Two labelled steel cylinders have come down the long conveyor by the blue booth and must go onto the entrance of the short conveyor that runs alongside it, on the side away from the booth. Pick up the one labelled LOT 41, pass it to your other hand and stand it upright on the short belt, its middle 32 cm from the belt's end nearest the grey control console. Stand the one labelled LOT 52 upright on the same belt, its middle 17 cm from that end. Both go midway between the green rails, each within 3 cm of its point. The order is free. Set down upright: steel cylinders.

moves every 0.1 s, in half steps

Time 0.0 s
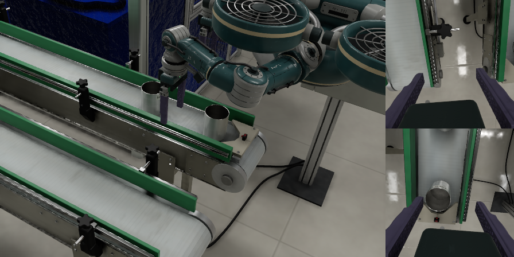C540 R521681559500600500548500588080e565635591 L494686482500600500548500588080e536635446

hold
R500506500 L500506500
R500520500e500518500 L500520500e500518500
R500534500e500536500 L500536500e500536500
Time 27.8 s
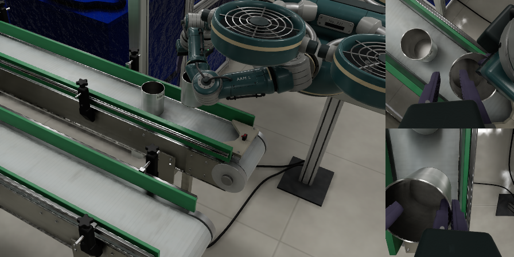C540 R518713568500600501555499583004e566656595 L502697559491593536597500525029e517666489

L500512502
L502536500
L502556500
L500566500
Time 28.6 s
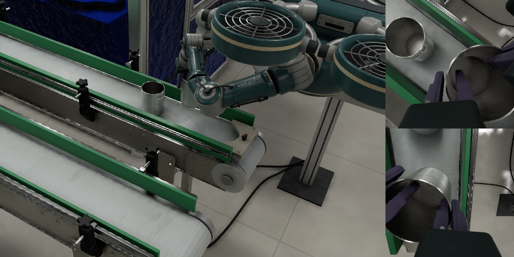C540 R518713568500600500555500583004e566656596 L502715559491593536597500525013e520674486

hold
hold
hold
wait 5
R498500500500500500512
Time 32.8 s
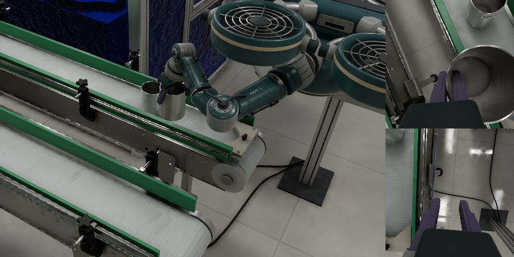C540 R534700599488599507548500588029e586650625 L483706521473593526572501570008e526666461

L455482406500460500500
L457484406502460498500
L457486406500460500500
L461490409500460500500
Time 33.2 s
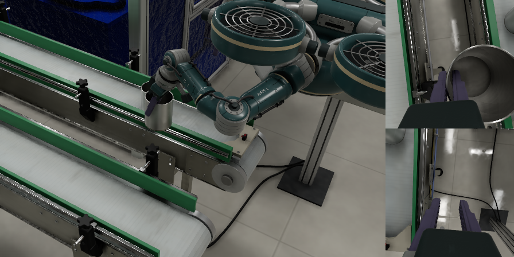C540 R534700599488599507548500588029e586650625 L475704502467593518549501587008e531662452

L461492409500460500500
L464494412500460498500
L465494416500460500500
L463494416502460500500
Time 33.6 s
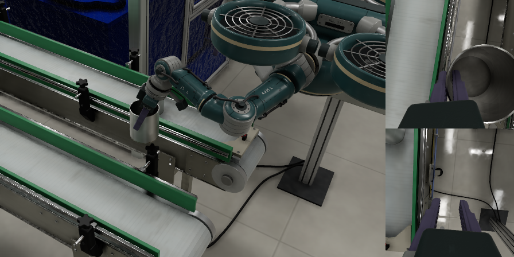C540 R534700599488599507548500588029e586650625 L468703486464593509525500597008e533658449

L464496414502460500500
L464496414500460500500
L465496418500462500500
L465496420500462500500
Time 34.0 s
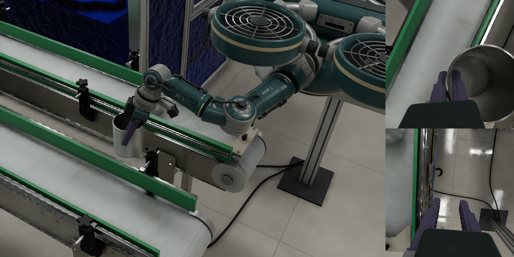C540 R534700599488599507548500588029e586650625 L460703466463593498494500600008e533658449

L465498420500460502500
L467506426502460502500
L470518433502462502500
L476542442500462500500
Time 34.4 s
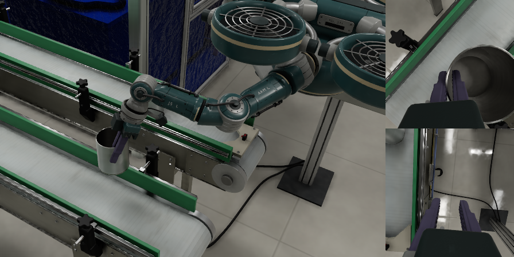C540 R534700599488599507548500588029e586650625 L454707451465593487466500594008e530660453

L482566456500464500500
L491588474500470502500
R500500500 L498600489500476502500e494532521
L504600501502480500500e493532523
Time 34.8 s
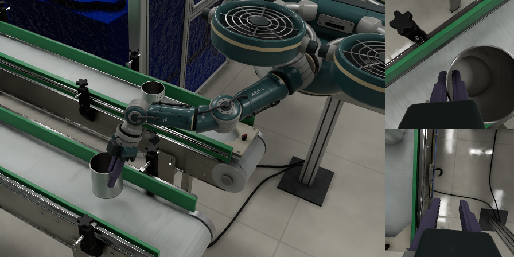C540 R534700599488599507548500588029e586650625 L453726446469593479447501585007e527665459

L503588505502484500500
L501562504
L499536504
L498516502
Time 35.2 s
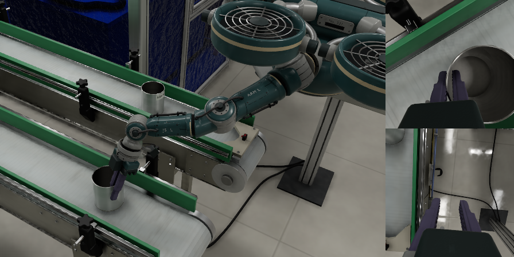C540 R534700599488599507548500588029e586650625 L453738447470593478442501582007e525670464

L496508501
L496502501
hold
hold
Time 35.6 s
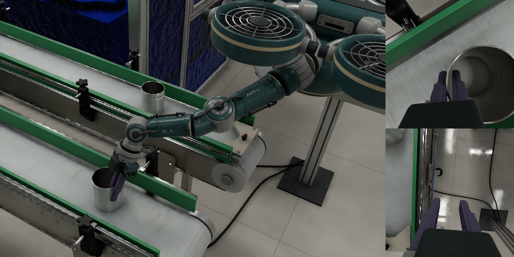C540 R534700599488599507548500588029e586650625 L453739447470593478443501582007e525671465

L498496500502500502500
hold
L498500500502500500517
L496500499
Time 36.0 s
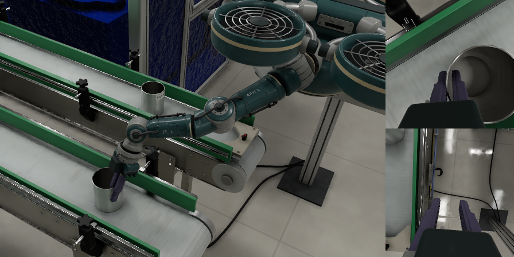C540 R534700599488599507548500588029e586650625 L453739447470593478443500582007e525671465

hold
L498498500
hold
hold
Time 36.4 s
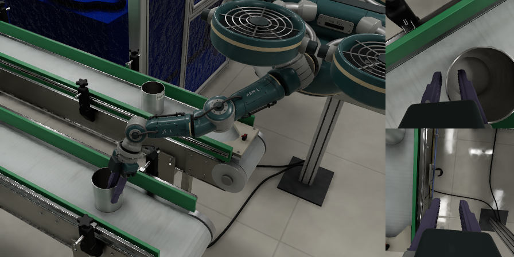C540 R534700599488599507548500588029e586650625 L453739447469593479443500582024e525671465

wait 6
L500502500
hold
hold
hold
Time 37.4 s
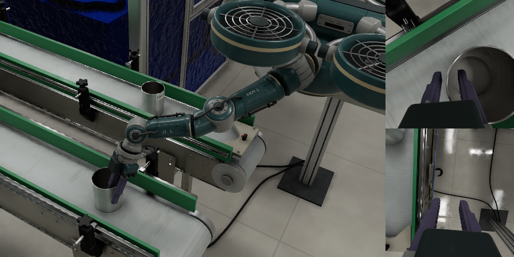C540 R534700599488599507548500588029e586651625 L453739447470593479443500582024e525671465

L500470500500500500506
L500436500
L500408502
L500402510500502500500
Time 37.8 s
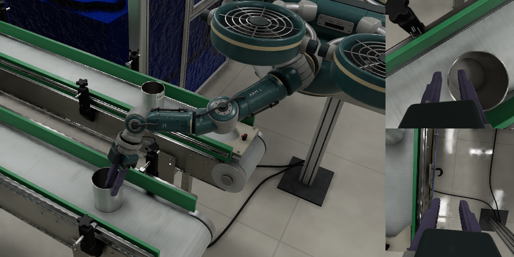C540 R534700599488599507548500588029e586651625 L453728447469593479443500582028e527667460

L506416534500508500500
L509438561500516500500
L512468588500522500500
L514488607500526498500
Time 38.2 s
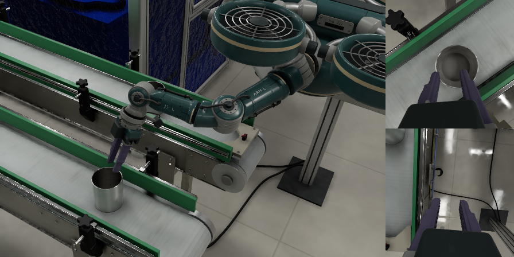C540 R534700599488599507548500588029e586651625 L454714458467592481451500587030e528664456

L516500617500528498500
L514502617500530498500e490508520
L515502615502530500500
L515500615502528500500
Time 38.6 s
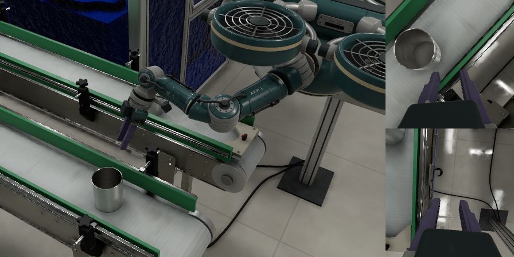C540 R534700599488599507548500588029e586650625 L457714481464593488469500595030e526666460

L516502617500528498500
L516502617500530498500
L515500615502530500500
L515500613502528500500
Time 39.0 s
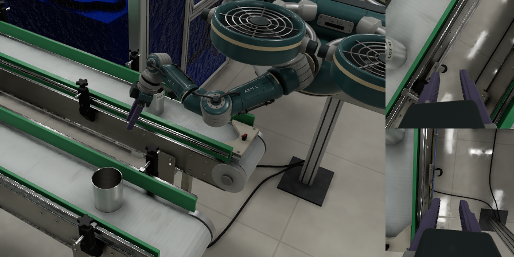C540 R534700599488599507548500588029e586650625 L461715505463593496489500599030e522669470

L515500615500528500500
L516502615500530500500
L517504613500530500500
L517508613502528500500
